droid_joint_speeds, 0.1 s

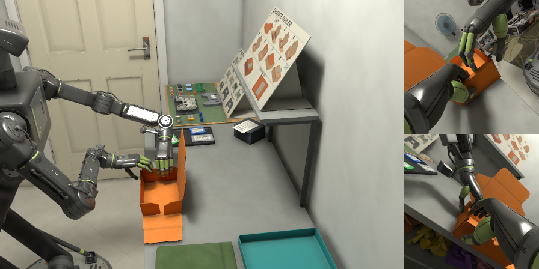R joints 34 8 -87 96 -33 -85 86, 438 73 826, 51 1 -86, 86 5 51, 61, tips 15 9 125, 21 85 125, 4 84 125, -12 85 122, -28 87 109. L joints 53 22 -61 48 109 -74 -95, 516 89 803, -4 -24 -97, 19 95 -25, 3, tips 15 -42 122, 20 -61 126, 3 -60 124, -12 -58 121, -27 -60 109. Torso joints 460. Base. Camera 476 -1337 1850, 13 85 -52, 99 -16 -1

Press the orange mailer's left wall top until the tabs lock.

[-0.02, 0.00, -0.01, -0.07, -0.02, 0.05, 0.05, 0.37, 0.000, 0.000, 0.000, 0.000, 0.000, 0.000, 0.000, 0.000, 0.000, 0.000, 0.000, 0.000, 0.000, 0.000, 0.000, 0.22, 0.04, -0.44, 0.18, -0.07, 0.17, 0.36, 1.00, 0.000, 0.000, 0.000, 0.000, 0.000, 0.000, 0.000, 0.000, 0.000, 0.000, 0.000, 0.000, 0.000, 0.000, 0.000, -0.004, 0.000, 0.000, 0.00]
